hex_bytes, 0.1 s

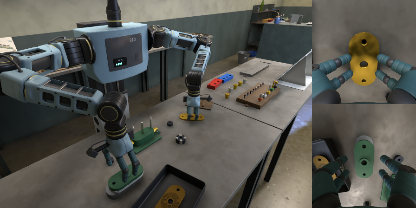R -116 465 423, 0 100 0, -68 0 73, 69, tips 19 -43 131, 19 43 131, -19 43 131, -19 -43 131. L 180 550 831, 0 100 0, -10 0 -100, 46, tips 19 31 115, 19 -31 115, -19 -31 115, -19 32 115. Base. Camera 554, -1 49 87, 100 2 0

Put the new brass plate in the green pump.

800800800800800800600800800800800800800800800800800800800800800800800800800C167FB7ED80B80081E8078008258098007DE804800800800
